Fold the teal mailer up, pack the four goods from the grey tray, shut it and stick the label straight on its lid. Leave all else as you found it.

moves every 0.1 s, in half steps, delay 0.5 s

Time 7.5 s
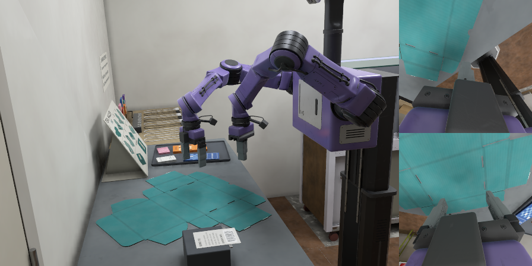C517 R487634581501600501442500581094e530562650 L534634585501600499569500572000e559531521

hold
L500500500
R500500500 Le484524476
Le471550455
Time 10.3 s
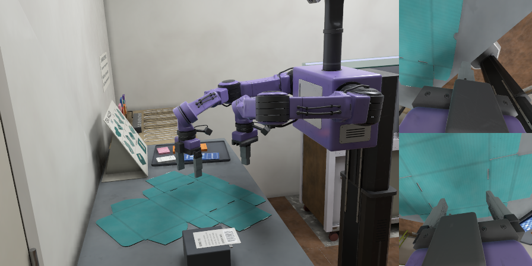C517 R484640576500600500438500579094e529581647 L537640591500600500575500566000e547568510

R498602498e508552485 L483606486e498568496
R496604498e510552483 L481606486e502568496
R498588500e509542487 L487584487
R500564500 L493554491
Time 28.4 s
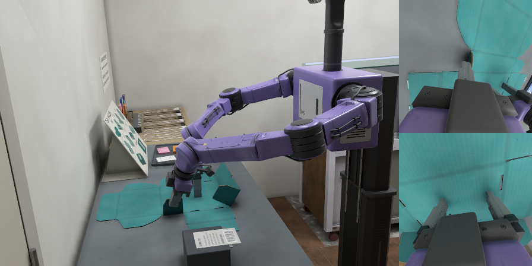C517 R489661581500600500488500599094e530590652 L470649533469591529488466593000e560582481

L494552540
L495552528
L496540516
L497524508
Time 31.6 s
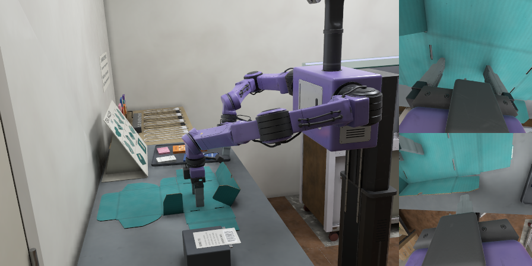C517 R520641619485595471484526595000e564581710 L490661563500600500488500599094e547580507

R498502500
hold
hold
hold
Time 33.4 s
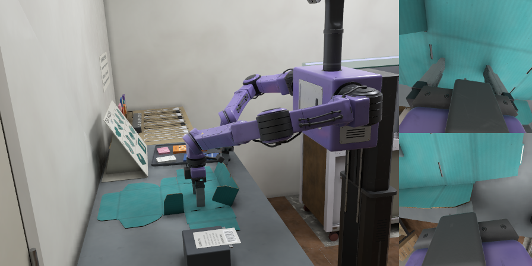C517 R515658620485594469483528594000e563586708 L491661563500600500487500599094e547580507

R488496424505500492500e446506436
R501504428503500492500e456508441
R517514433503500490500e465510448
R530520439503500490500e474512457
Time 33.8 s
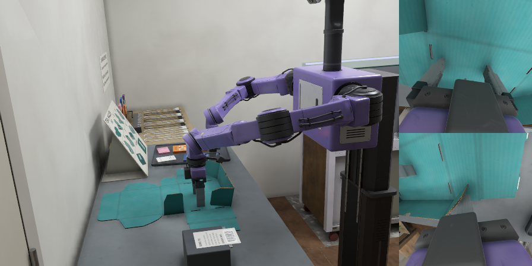C517 R504654615491595471484528595000e553586701 L491661563500600500487500599094e547580507

R546526448503500490500
R552528461503500492500
R541522476
hold
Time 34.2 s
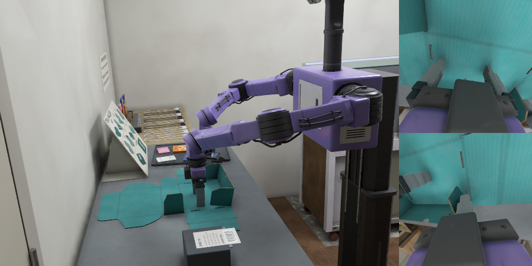C517 R501652603496596474485525596000e543587690 L491661563500600500487500599094e547580507

R508508497500500498500
hold
hold
R494502499498500500500
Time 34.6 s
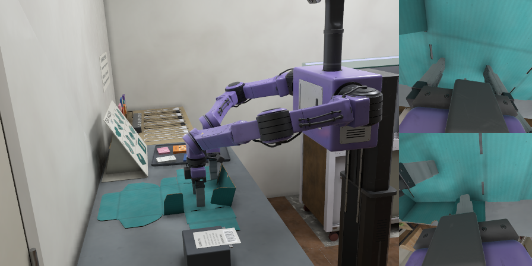C517 R507656593502597476487524596000e539589683 L491661563500600500487500599094e547580507

R453486509489500505500
R407470523483500510500e510500517
R375462545489500513500e509498515
R371466563499500510500
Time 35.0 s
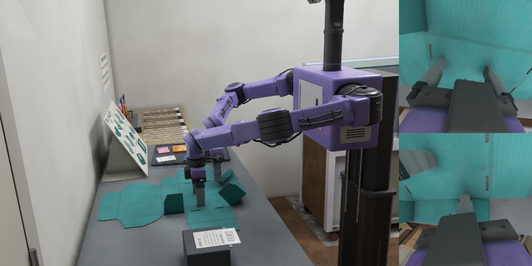C517 R510657592502597476487524596000e539589682 L491661563500600500487500599094e547580507

R375474578513500507500
R378482588524500504500
R382498592532496501500e471484451
R382514592537494496500e467494428
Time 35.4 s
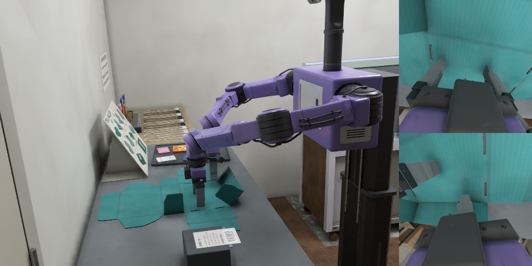C517 R504655593500596472486528595000e540589684 L491661563500600500487500599094e547580507

R393538581535492494500e465508410
R411558567531492493500e470518400
R443562542523494496500
R474552517
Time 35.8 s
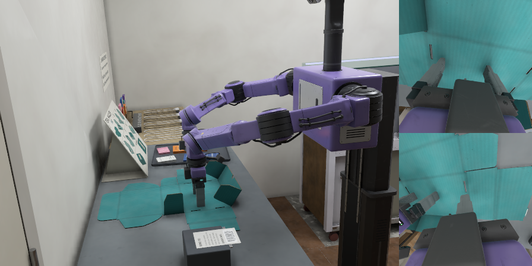C517 R482650606496597475485524596000e538587682 L491661563500600500487500599094e547580507

R493532491
R500516476
R502504476500500504500
R500500484499500510500
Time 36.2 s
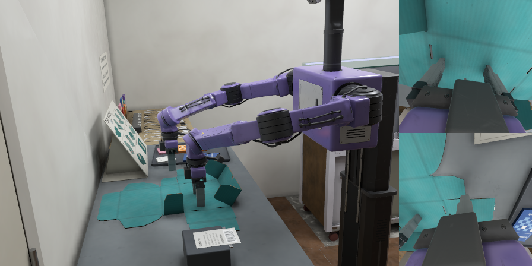C517 R463655620500600494481505598000e533587668 L491661563500600500487500599094e547580507

R499498490496500524500
R499496492492500537500e522498581
R501494492489502547500e531500594
R501494492487504547500e533500586
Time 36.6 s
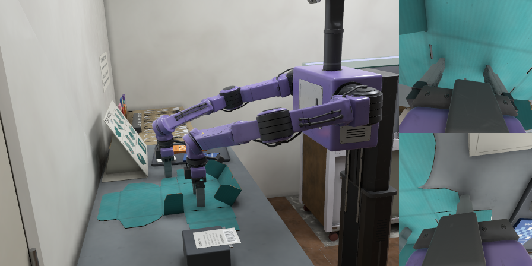C517 R460661621500600500480500598000e531589660 L491661563500600500487500599094e547580507

R503490488479514532500e529502565
R505486486469522511500e525506547
R506476483458518498500e520504538
R506468479455510491500e522504537
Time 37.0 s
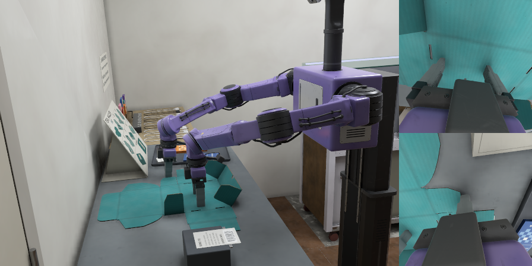C517 R460661620488599499480499598000e533589668 L491661563500600500487500599094e547580507

R507458473461500492500
R505456466469496493500
R505468472
R502486482490498497500
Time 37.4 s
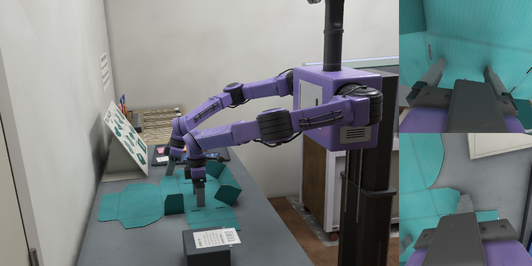C517 R460659619467594491488506599000e538589680 L491661563500600500487500599094e548580507

hold
hold
hold
R499492476498496496500
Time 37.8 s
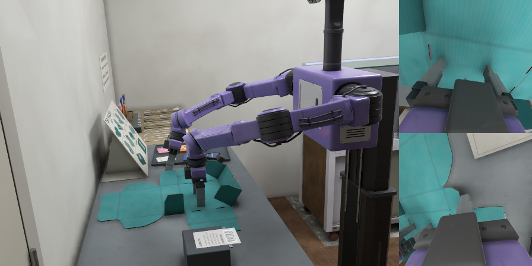C517 R460653616470591470492528596000e541589685 L491661563500600500488500599094e548580507

R499486454497492494500
R502484438497488492500
R503490432499488490500
R501490434503484492500e474502445
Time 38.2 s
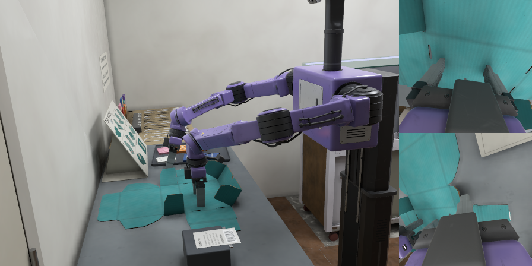C517 R461651614471590466491532594000e541589685 L491661563500600500488500599094e548580507

R497488433503480494500e474506439
R499500434502484496500
R501518434
R504536438
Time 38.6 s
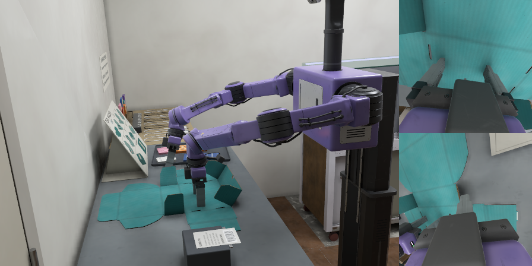C517 R461649608475590464489534593000e538588681 L491661563500600500488500599094e548580507

R506546446
R504552460
R503550472
R500540484
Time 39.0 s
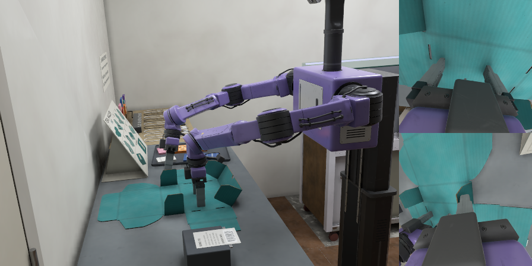C517 R462647597483591463480533592000e534588671 L491661563500600500488500599094e547580507

R501524492500498500500
R498510498
R498502500
R497472510e501494514
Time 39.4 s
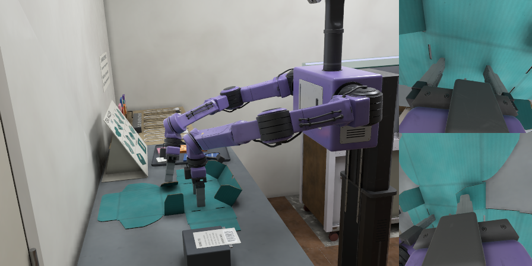C517 R463654587484592463479533592000e532591664 L491661563500600500488500599094e547580507

R494436521502502500500e498476524
R479408544520506502500e493450513
R468408559540510504530
R468442559552512507500
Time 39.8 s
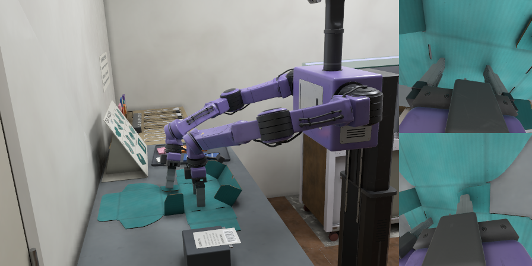C517 R463658585483592463479533592000e532592661 L491661563500600500488500599094e547580507

R477484548552512507500
R489516529536508504500
R494530516
R497526506
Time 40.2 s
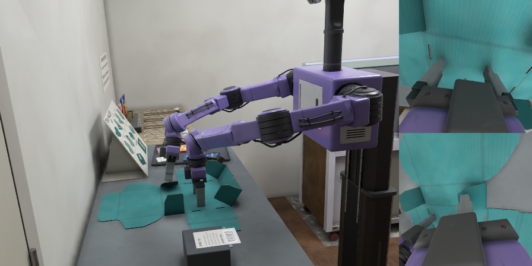C517 R462650589483593466480530593000e532589664 L491661563500600500488500599094e548580507

R498516502502500500470
hold
R498502500
hold
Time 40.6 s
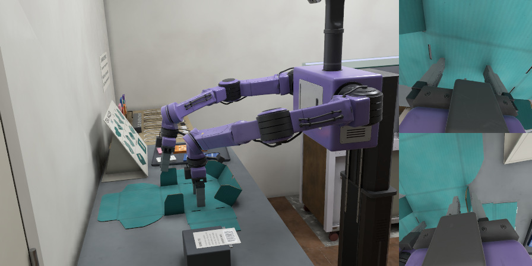C517 R458644597478597494485503599030e530581658 L491661563500600500488500599094e547580507

hold
hold
hold
R514490501500500504500e503500524
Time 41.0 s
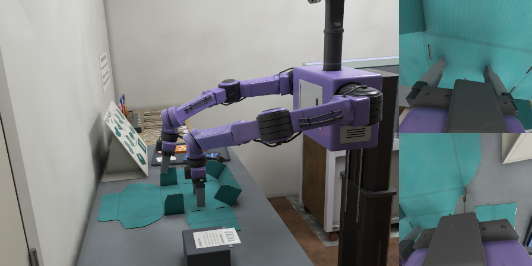C517 R458647598478597497486500599002e530581657 L491661563500600500488500599094e547580507

R532480503499500508500
R552474505499500508500
R565476509
R574482508498498500500e516486558
R578492506e515492550
R580504504499496494500e514498542
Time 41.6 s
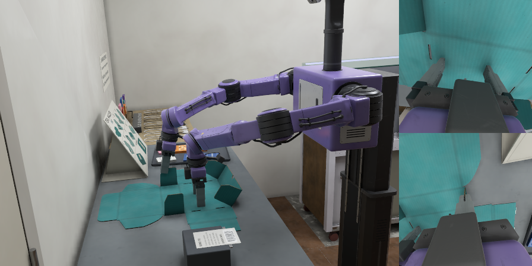C517 R458646598476597497486500599002e530581658 L491661563500600500488500599094e547580507

R578518504501496490500e513500533
R574534504501494486500e510510523
R566544503502494484500
R556550502502494484500
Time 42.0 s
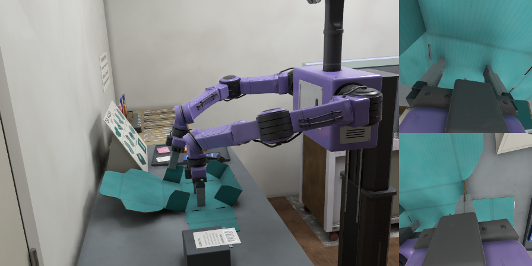C517 R467643600470595497488499599003e532578669 L491661563500600500489500599094e548580507

R544550501503496486500
R528540499503494488500
hold
hold
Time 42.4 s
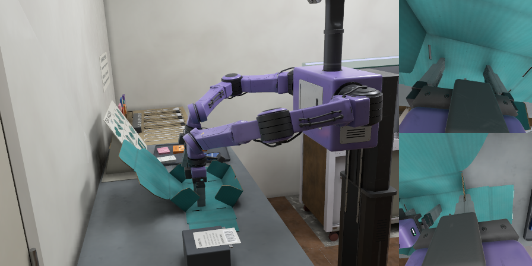C517 R480643602471596497489500599003e534578676 L491661563500600500488500599094e547580507

hold
hold
R504520496501502506500
R506524497500504516500
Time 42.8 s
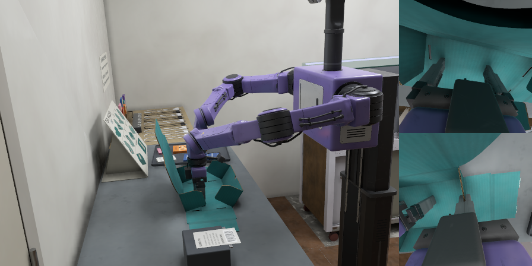C517 R487649603477597497488501599003e536580678 L491661563500600500488500599094e547580507

R508526499498506522500
R506524499498506520500
R504520500499504512500
R500516500
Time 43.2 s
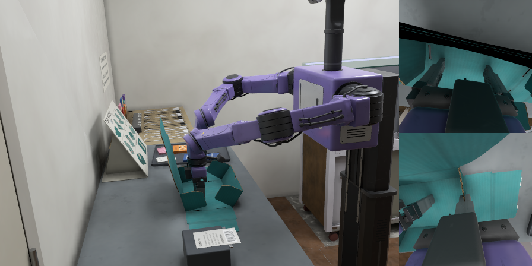C517 R488649603477597497487500599002e536580678 L491661563500600500488500599094e547580507

Re502510502
hold
hold
R498512500
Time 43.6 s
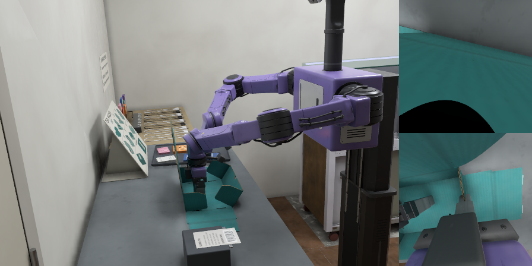C517 R489651602464593496491500600002e537580680 L491661563500600500488500599094e547580507

L500506496500500500460
L515470490500508500460
L534428481502520500462e514456445
L547396475506548503500e526448422
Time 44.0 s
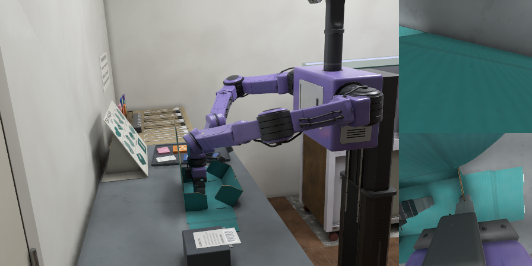C517 R490652602461592496491500600002e537581681 L491661563500600500488500599094e547580507

L554390467508576503539e537456411
L548406461506596501500e538468422
L541428458504604498500e535486435
L529454457502608496500e529500451
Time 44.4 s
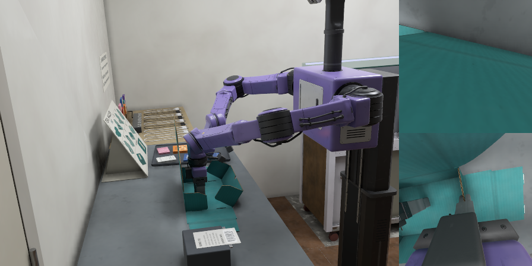C517 R490652602461592496492500600002e537581681 L492660562500600499489501599056e548579506

L517474455500608496500e522512464
L511488453498610496500e519520470
L507496452498606496500e514522477
L505516456498600496500e514528481
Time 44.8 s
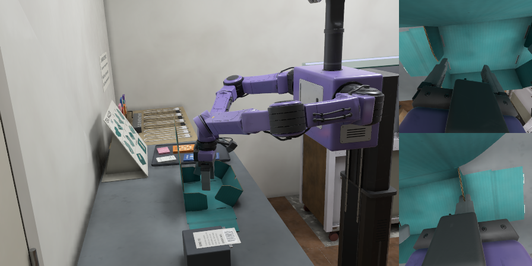C517 R490652602461592497492500600002e537581681 L501642557498600503527497596092e553571492

L504532462498586498500e512532485
L500536476498556498500e505528494
L495528487498528496494e500522502
L486522497499508492500e488512517
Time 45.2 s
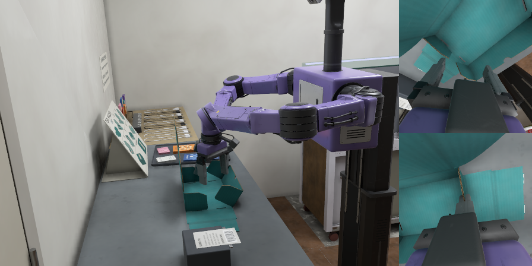C517 R490652602461592497492500600002e537581681 L505636550502600504580496560092e558572484

L478518498499502490485
L476514500501500494500
L478512500500500502488
L480512498499498512500
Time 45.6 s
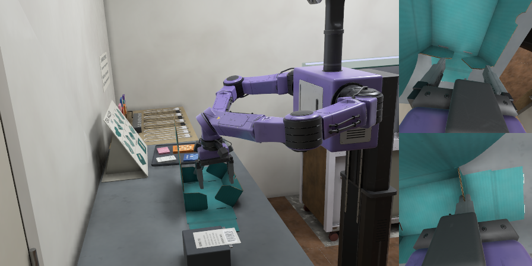C517 R490652602461592497492500600002e537581681 L506639543505600501599495512092e560577481

L482510498498498518500
L486512499500500516500
L492512499501500512500
L496512500
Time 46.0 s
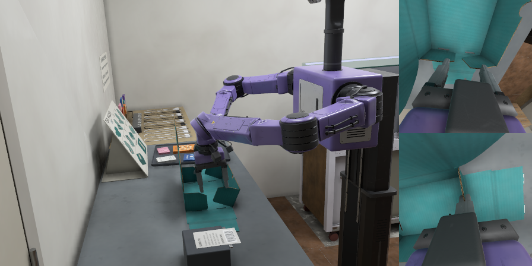C517 R490652602461592497492500600002e537581681 L504642542510599501599490508073e558579484

R498510502500500496538
R502506502
R506502503500500498500
R508510501500500504500
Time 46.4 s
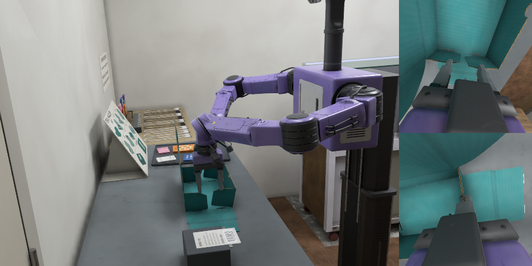C517 R490652602461592497492500600002e537581681 L501642542502600500600498508060e558579483

R510528501499500510500
R506538501
R502532500499500506460
R498518500
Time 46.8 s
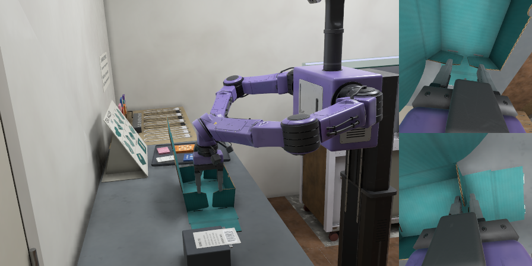C517 R490653602462593497492500600037e537581681 L500643542500600501600500508060e559579483

hold
hold
hold
hold
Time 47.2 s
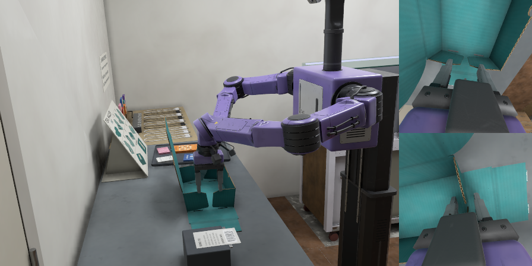C517 R491656603459591496492500600040e538583682 L500643542499600500600501508060e559579482

R500504500
R500506500
R500510500 L500506496500494498460
Re502510500 L500484476500466498460e507490487
Re502512500 L501460454502434496460e521474472
L500454438506410497475e530466459
L503470430508402497500e537472458
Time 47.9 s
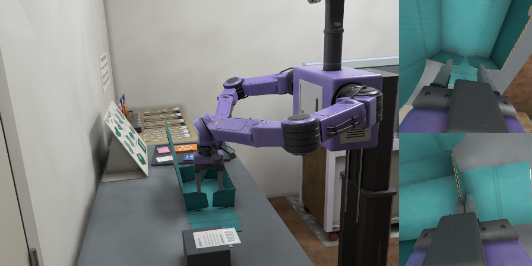C517 R491658603458590496492500600006e538584681 L500643542499600500600501508060e559579482

L506492424508398497500e541484456
L504504418506398497500e545488456
L506516402502398496500e547496457
L505526390498400496500
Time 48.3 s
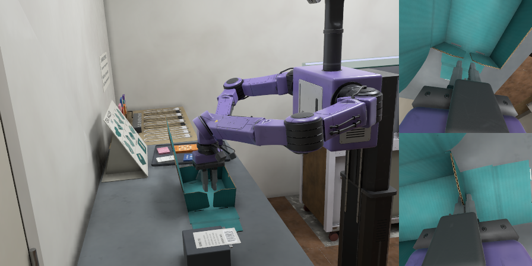C517 R491658602458590496492500600006e538584682 L500639537500600501595500532005e561578480

L509542378494404495500
L508560382492414495500
L505590412492438497500e522526486
L501612448494466497500e502542500
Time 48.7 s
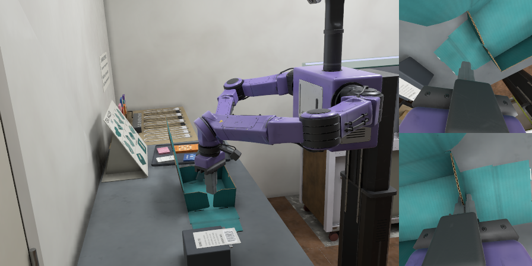C517 R491658602458590496492501600006e538585682 L502637524499600505559496581000e568574472

L500602480
L499572494498500500500
L498538500500504502500
hold
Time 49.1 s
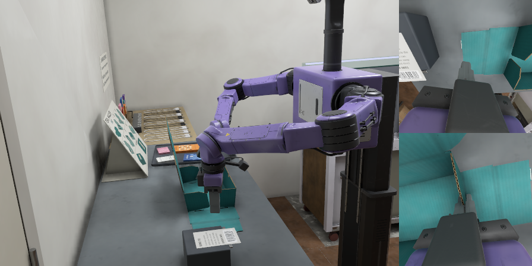C517 R491658602458590496492501600006e538585682 L503645504499600502507498600000e576574466

hold
hold
L508504515500498500500
L518504524500496500500
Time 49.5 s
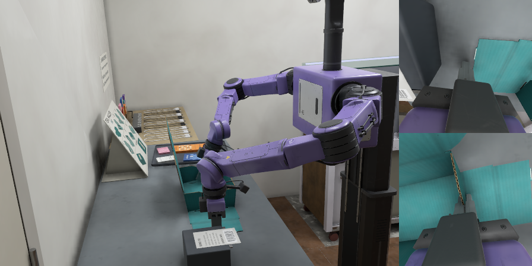C517 R491658602458590496492501600006e538584682 L503661499501600500497500600000e576580466

L519504526500496502500
L510502515499498508500
L503500506500498522500
L501498506500500538500
L499496506501498548500
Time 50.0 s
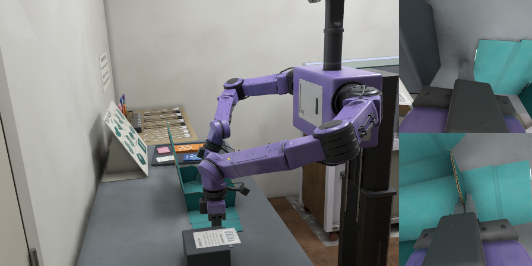C517 R491658602458590496492501600006e538584682 L504661499500600500498500600000e576580466

L499496506503496549500e564510468
L501492508513486533500
L501486510528478517500
L501468514546484505500
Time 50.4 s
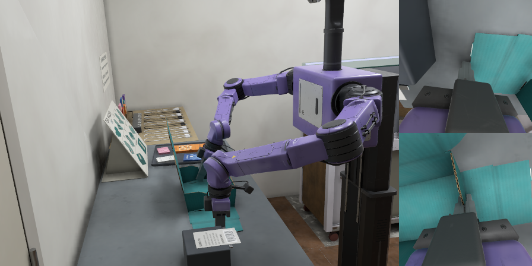C517 R491658602458590496491501600006e538584682 L506661502494600499496501600000e578580464

L498448520560494500500
L497430530572502501500
L494422542580504504500
L490424555578504506500
